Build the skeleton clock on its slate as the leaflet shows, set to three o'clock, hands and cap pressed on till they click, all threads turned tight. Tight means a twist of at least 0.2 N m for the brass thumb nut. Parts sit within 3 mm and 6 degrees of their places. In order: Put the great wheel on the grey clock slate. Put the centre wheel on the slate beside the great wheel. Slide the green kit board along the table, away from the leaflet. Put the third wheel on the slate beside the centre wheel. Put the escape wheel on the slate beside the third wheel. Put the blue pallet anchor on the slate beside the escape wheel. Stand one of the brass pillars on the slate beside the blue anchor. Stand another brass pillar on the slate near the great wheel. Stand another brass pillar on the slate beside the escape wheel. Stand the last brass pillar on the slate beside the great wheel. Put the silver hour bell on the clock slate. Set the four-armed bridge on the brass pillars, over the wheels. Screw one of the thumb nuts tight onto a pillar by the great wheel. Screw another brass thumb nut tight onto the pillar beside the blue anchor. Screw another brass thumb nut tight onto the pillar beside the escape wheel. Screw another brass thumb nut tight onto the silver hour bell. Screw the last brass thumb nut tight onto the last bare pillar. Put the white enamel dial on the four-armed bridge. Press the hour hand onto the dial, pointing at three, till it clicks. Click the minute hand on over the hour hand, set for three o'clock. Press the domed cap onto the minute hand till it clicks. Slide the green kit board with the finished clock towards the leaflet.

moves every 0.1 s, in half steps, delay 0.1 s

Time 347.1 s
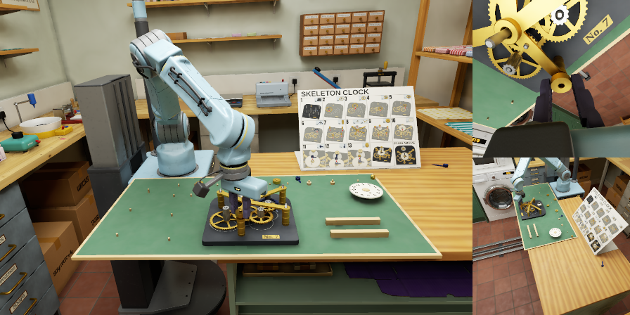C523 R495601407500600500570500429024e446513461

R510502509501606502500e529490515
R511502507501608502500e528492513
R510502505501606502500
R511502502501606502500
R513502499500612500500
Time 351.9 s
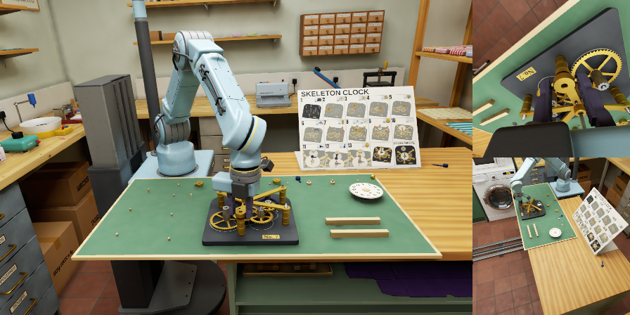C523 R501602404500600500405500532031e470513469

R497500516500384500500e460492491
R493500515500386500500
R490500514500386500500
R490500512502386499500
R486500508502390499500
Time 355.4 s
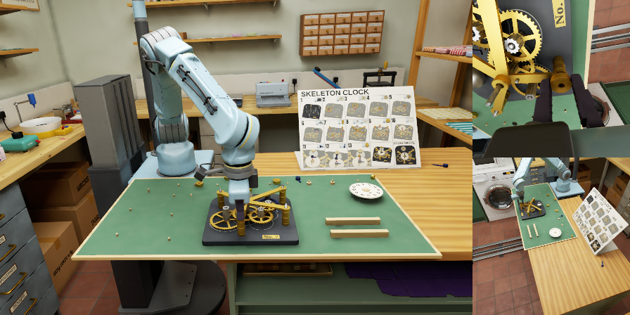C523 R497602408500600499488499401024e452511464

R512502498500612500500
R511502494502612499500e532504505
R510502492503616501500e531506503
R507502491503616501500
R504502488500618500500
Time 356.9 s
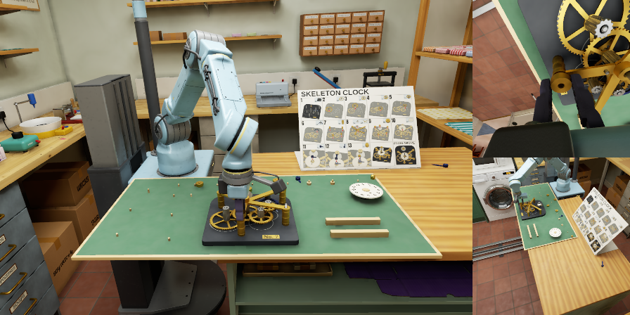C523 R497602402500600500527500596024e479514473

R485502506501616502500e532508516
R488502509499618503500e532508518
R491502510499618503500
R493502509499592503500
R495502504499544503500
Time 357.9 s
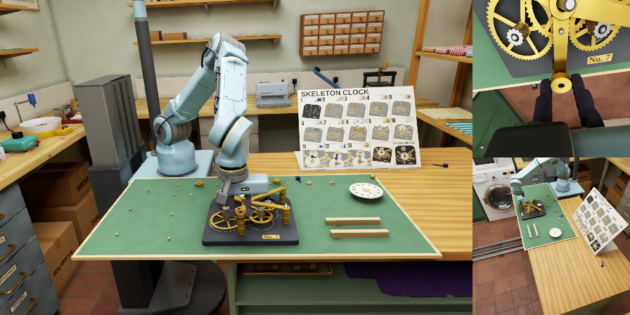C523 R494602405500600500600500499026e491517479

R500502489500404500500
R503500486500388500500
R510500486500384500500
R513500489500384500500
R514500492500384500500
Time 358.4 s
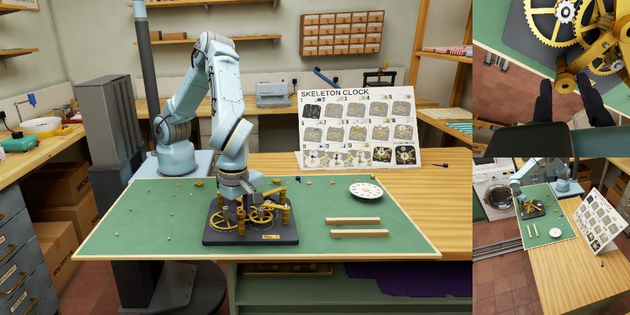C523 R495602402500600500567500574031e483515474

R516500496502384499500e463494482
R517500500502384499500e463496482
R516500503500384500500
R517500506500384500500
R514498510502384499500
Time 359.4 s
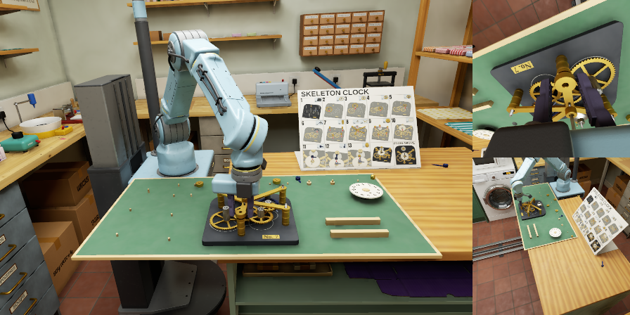C523 R501602405500600500400500510031e467512468

R495500515500384500500e463494493
R490500514500384500500
R487498511500388500500
R486498508502390499500
R485500506502390499500
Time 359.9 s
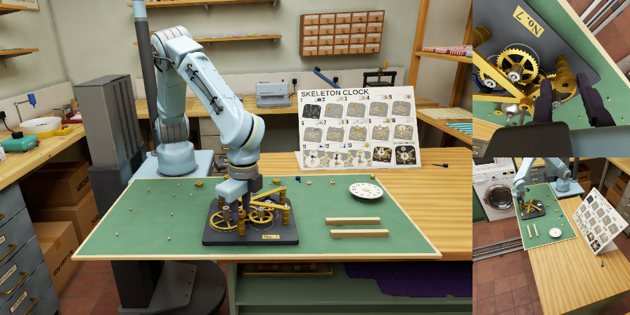C523 R499602409500600499445499417031e457511466

R484502502500388500500
R487500499499390498500
R488500496499396498500
R486500492500398500500e463512482
R488500492500398500500
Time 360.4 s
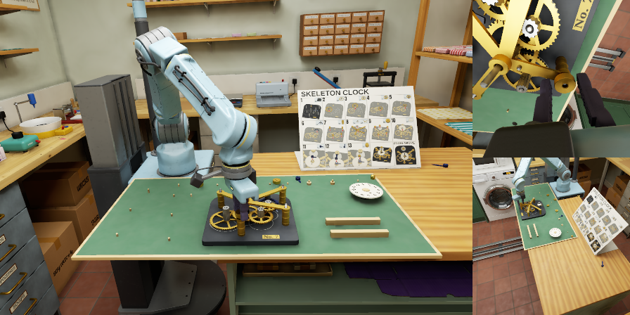C523 R495602409500600499544499410031e447512463

R491500488500400500500
R495500487500398500500
R497500486502398499500
R501500487502400499500e470530473
R507500489500400500489e455548461
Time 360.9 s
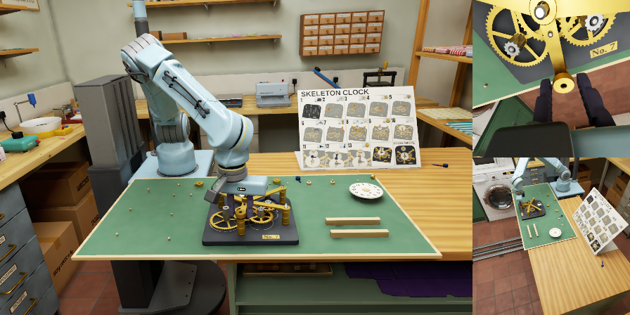C523 R493602406500600500599500485031e440516458

R505500490500426500500e462544467
R504500494500460500500e483524483
R504500499500486500500
R502500499499498498491
hold
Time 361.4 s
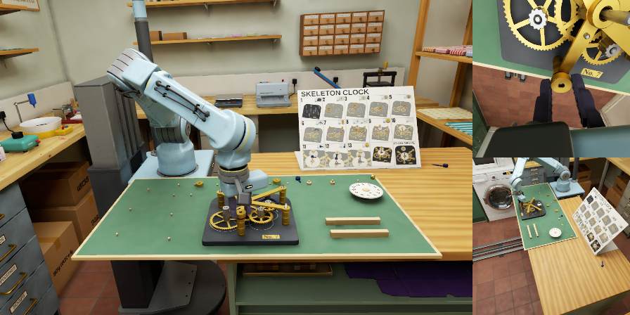C523 R494602404500600500592500540025e433524451

hold
R500500504500542500500e512486510
R497502508500582500500e522472519
R498502511500598500500
R500502511500600500500
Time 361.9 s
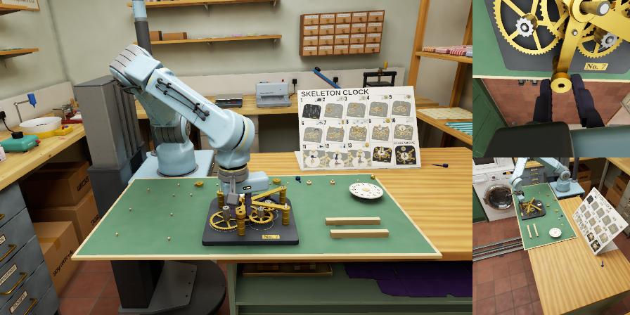C523 R494602405500600500599500510024e435521454

R502502512500602500500
R504502511501602502500
R506502511501604502500
R508502510501604502500e523488515
R510502509501602502500
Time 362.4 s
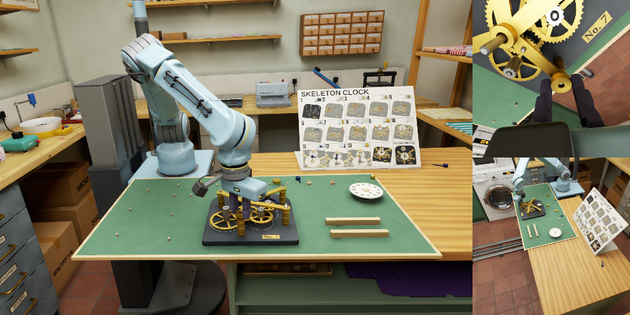C523 R495602407500600499565499424024e442515459

R511502507501604502500
R510502505502606499500
R511502502502606499500
R513502499501606502500e533496507
R512502498503610501500
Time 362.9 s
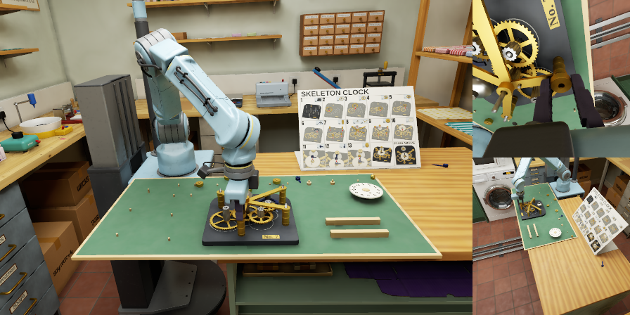C523 R498602408501600499473499404024e449513462

R511502496502612499500
R511502494502612499500
R507502491502612499500
R505502490502614499500e530504506
R503504490502612499500e527506505
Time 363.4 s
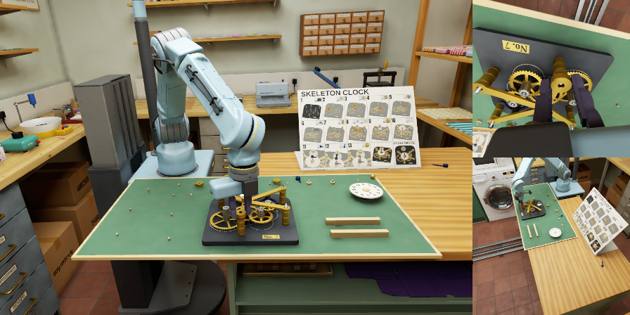C523 R500602406500600499403500476024e459512465

R500504489500610500500e527506505
R498504490500612500500
R496504489502612499500
R492504490502614499500
R491504493500612500500
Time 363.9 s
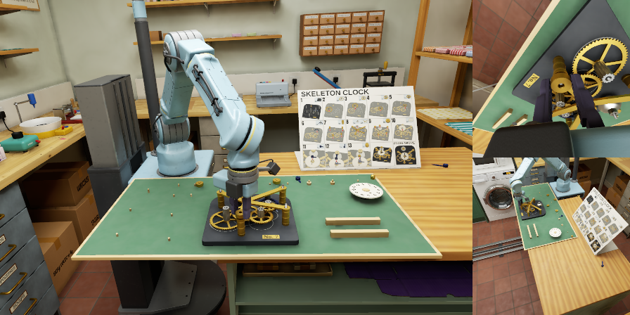C523 R499602403500600500431500573024e466513467

R490504495501612502500e525502510
R488504496501612502500e522502509
R487504499500614500500
R488504502500610500500
R489504504501608502500
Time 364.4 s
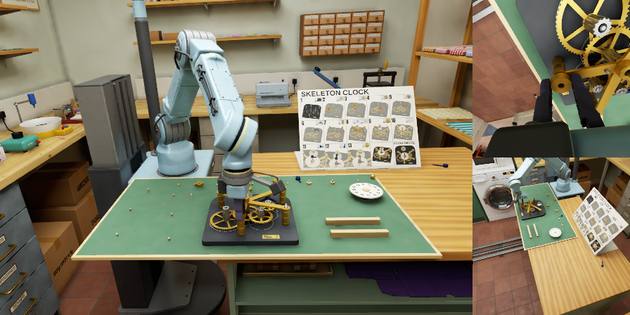C523 R496602402500600500530500595024e473513470

R493504503501572502500
hold
R497504499498504501500
hold
hold
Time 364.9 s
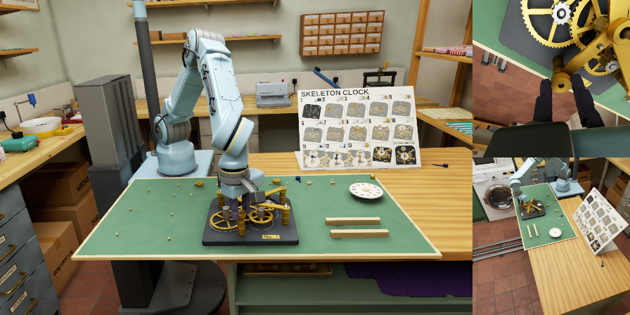C523 R495602403501600500574500567024e478513473

R496504500501524502500
R494504502501542502500
R496504501499530503500
hold
hold
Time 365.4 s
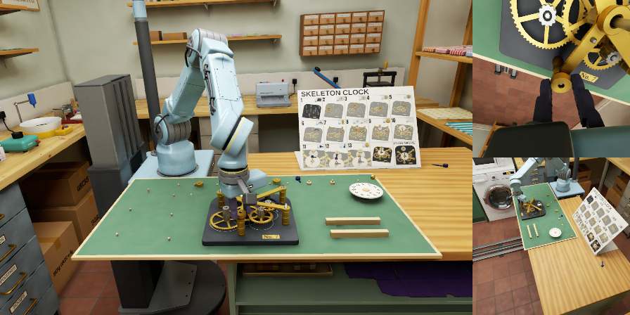C523 R495602404500600500585500552024e480513474

R495500498500502500510
R495494498500502500507
R496476500e489490504
R501460502500498500500
R502460506500486500500
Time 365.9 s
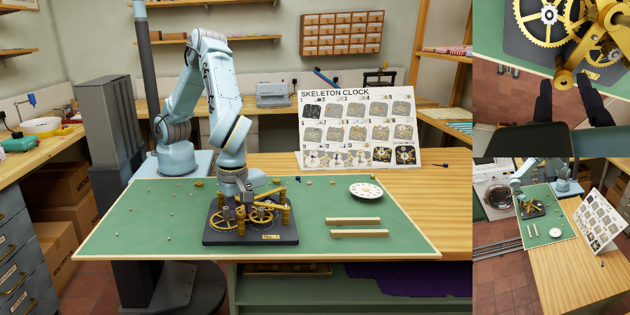C523 R494600403500600500586500550031e479512475

R507466512501472502504
R511468524501454502500
R516470537500436500500
R525478555500418500500
R533490569500406500500
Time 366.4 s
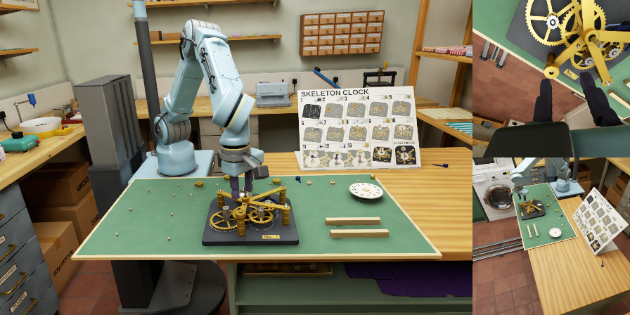C523 R496590409500600499564501577035e475506480

R535504576502398499500e476468533
R533512577502396499500e476474528
R535518576500394500500e482480526
R536520578500394500500e488484524
R533520577500396500500e490486519
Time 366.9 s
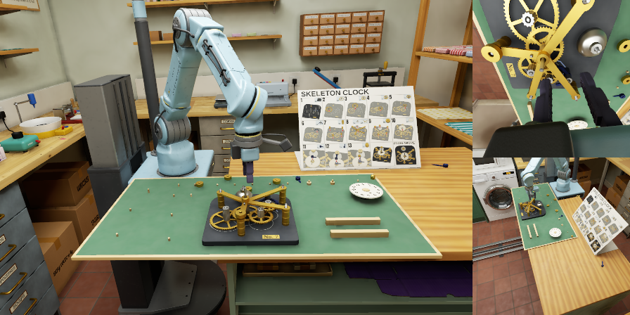C523 R505591429500600499474501597035e469498489

R533520575500396500500e491488516
R535520576501396502500e494492513
R536518578503394501500
R536518578502394499500
R535520576500394500500
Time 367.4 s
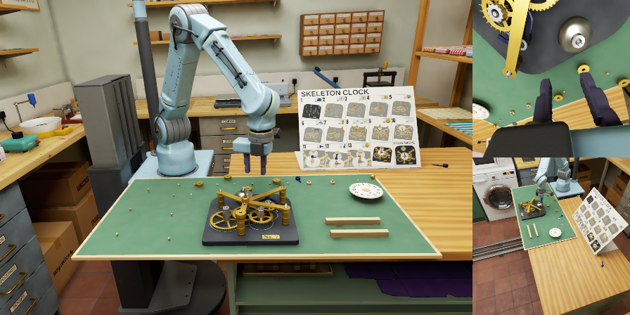C523 R514596450500600499405500530035e467495494

R533522575500396500500
R533524575502396499500
R532526573500396500500
R531530570500398500500e517512489
R526534557500412500500e518516480
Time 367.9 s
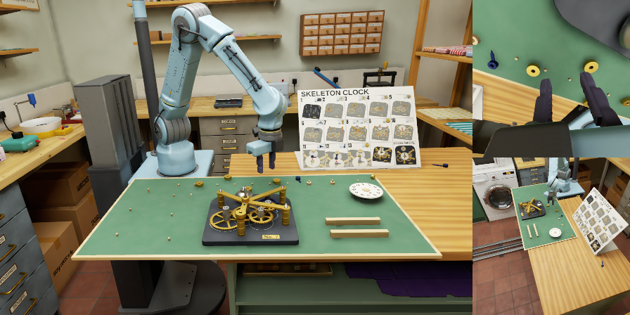C523 R523603471500600499424500435035e469495495

R518538542500424500500
R512534527500444500500
R506528515502460499500
R501516504502480499500
hold
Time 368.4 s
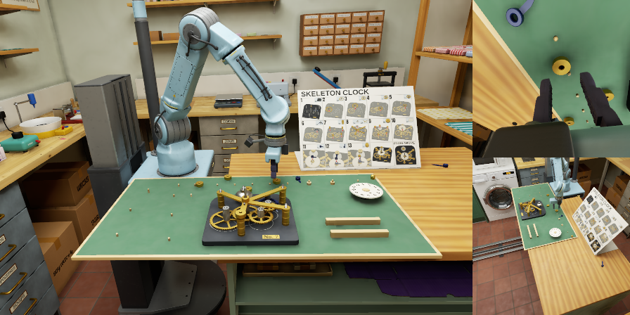C523 R528612482500600500478500402035e474500491

hold
hold
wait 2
R505504496
R509510495
R507514495
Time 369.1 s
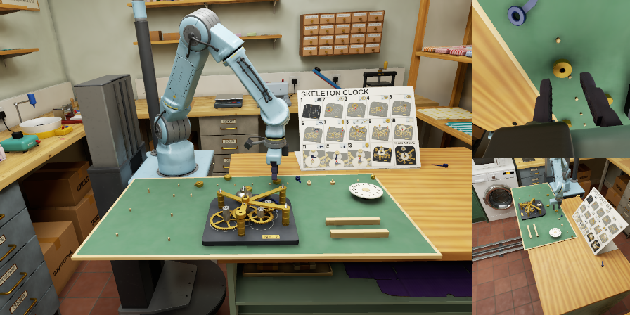C523 R528613482500600500480500402035e475500490

R502512499
R500516500
R500520500
R499516498
R499508498
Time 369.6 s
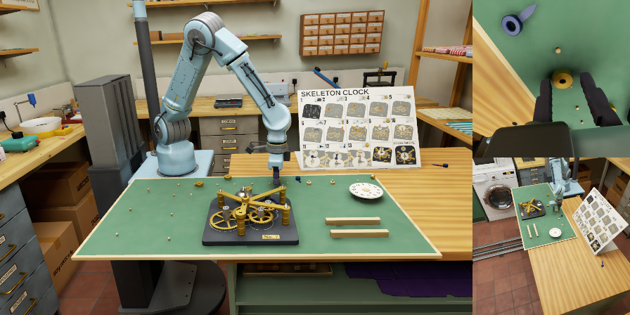C523 R529617481500600500480500402035e478503488

R499504498
hold
hold
R500500500498500501465
hold
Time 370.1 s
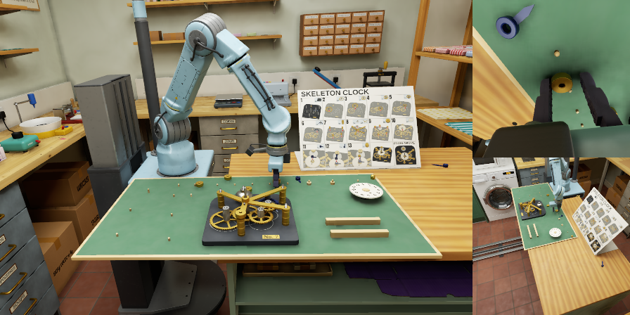C523 R529619481500600500480500402035e479504487

R500500500500500500500
hold
hold
hold
hold
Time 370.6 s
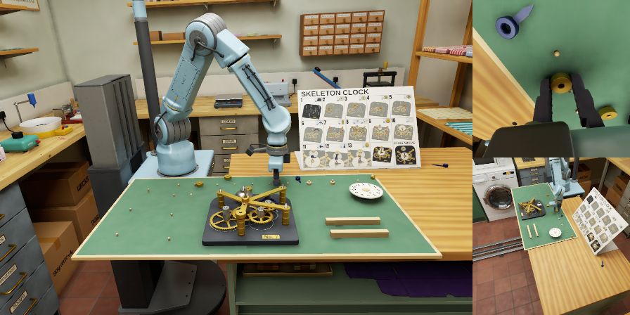C523 R529619481500600500480500402024e479503488

hold
R500476500
R499456498500498500500
R498456494500484500500
R500468489500466500500
R499470479500446500500
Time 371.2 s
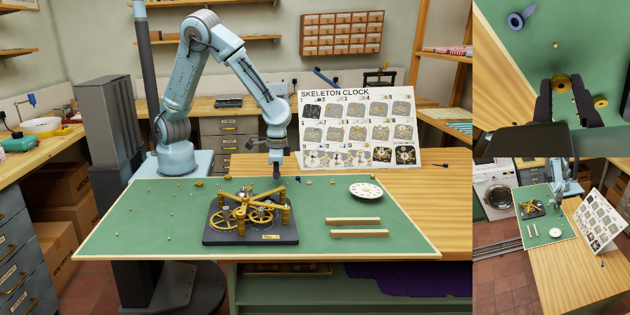C523 R529612480500600499485500401024e474500489

R497466469500430500500
R497470458500420500500
R497474452500414500500e464512460
R495478448500412500500e461518448
R495482446500414500500e464522450
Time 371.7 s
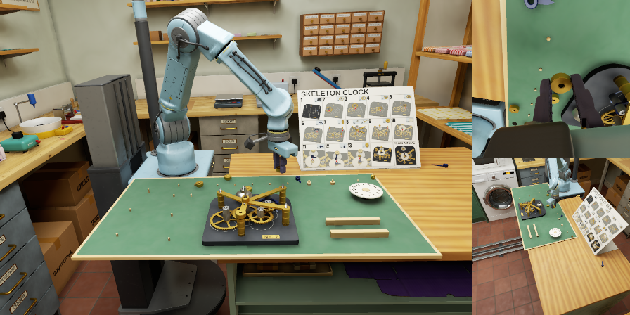C523 R528603471500600499549499413024e466501483

R495486446500414500500
R495490448502414499500e467532446
R495490446502412499500e456550425
R495490442500412500500e448568413
R496490444500414500500e451578416
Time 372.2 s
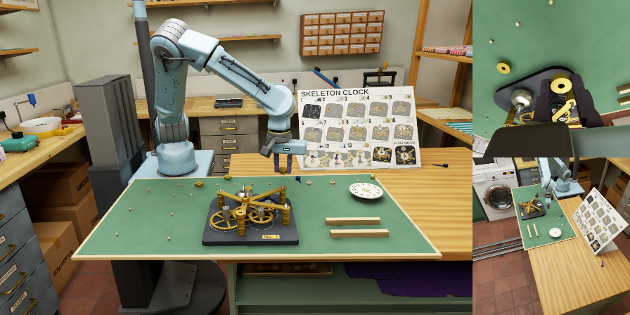C523 R527600456500600500597500477024e456509467

R495492448500416500500e459580426
R495494446500416500500e471562447
R495496448498418501500e487536471
R498502460498432501500
R497506469500448500500
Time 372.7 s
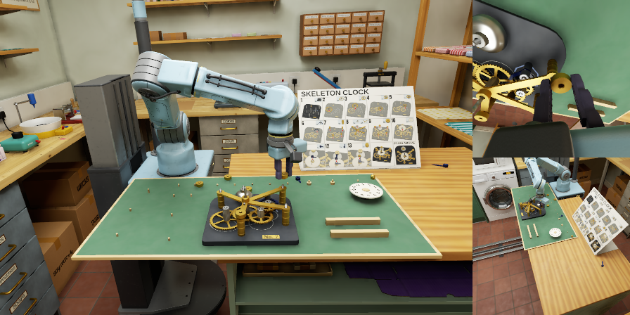C523 R526597441500600500584500554024e447527450

R498506484500470500500
R500502496500490500500
hold
R500500500500500500500
hold
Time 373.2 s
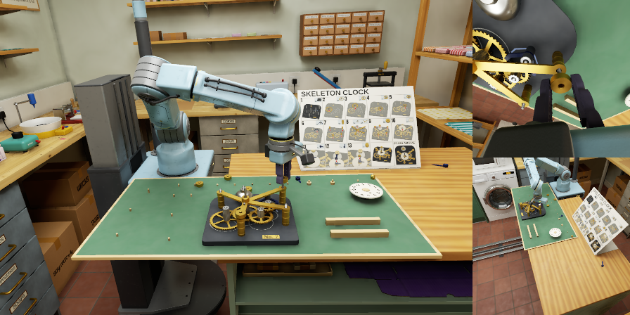C523 R526598437500600500568500573024e446528449

R498502501
R498504501
R498508501
R500510500
R500510500
R500510500
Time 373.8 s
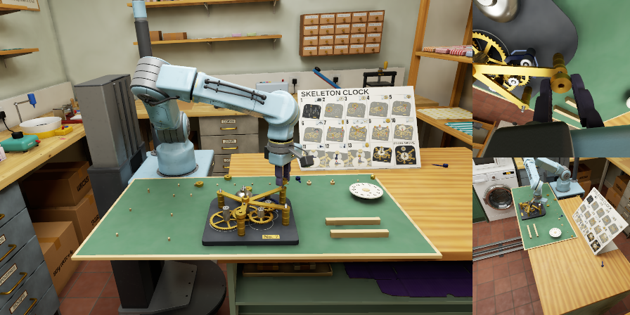C523 R525600437500600500568501573024e446529449

R500508500
R500504500
hold
hold
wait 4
R495500504500542500500e512462527
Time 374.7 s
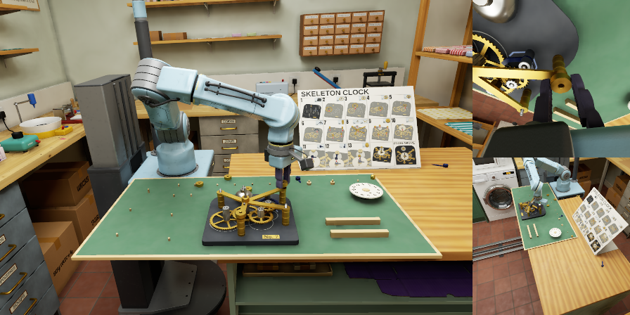C523 R525602437500600500568500573024e447530448

R493502509500586500500e528426558
R493502511500602500500e542418572
R494502513501602502500e548428571
R496502512501604502500e538450556
R499502513500604500500
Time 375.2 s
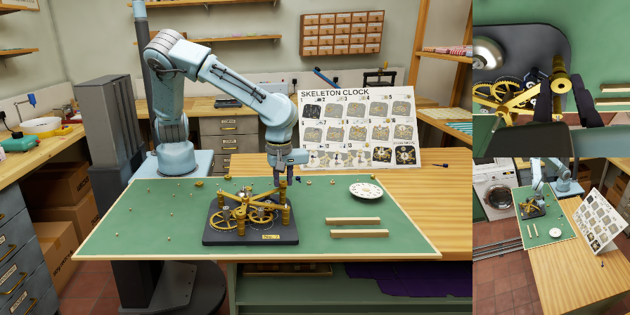C523 R524601439500600499600500502024e454514462

R501502513501604502500
R503502514501604502500
R505502513500604500500
R509502512500608500500
R510502509501610502500e527492520
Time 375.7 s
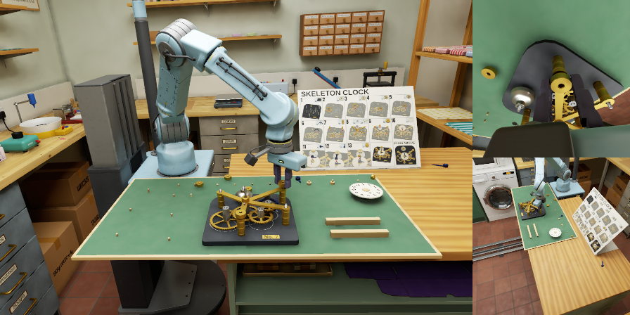C523 R526601442501600499558499418024e461508471

R511502507503610501500
R512502504502608499500
R513502501500608500500
R512502498500612500500
R511502496502614499500
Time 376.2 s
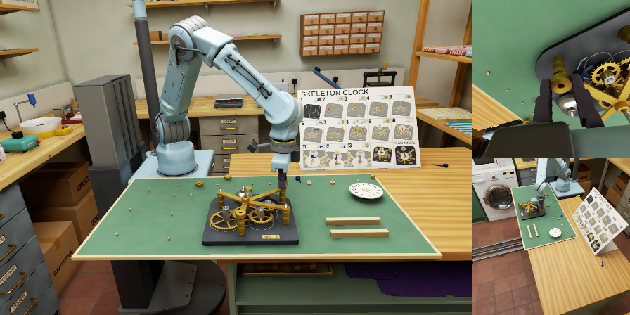C523 R529601442500600499460499408024e469505477

R510504492500614500500e526504513
R509504490500614500500
R507504489502614499500
R503504486500616500500
R501504485500620500500
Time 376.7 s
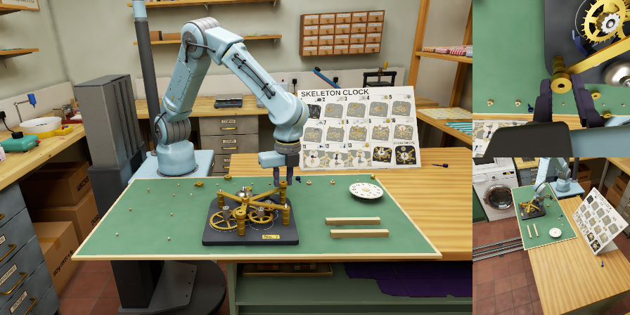C523 R531601440500600499400500492024e476506482

R497504486500620500500
R494504485500618500500e523502515
R491504486500620500500e520502514
R488504490500618500500e520502518
R486504492498618501500e523502521
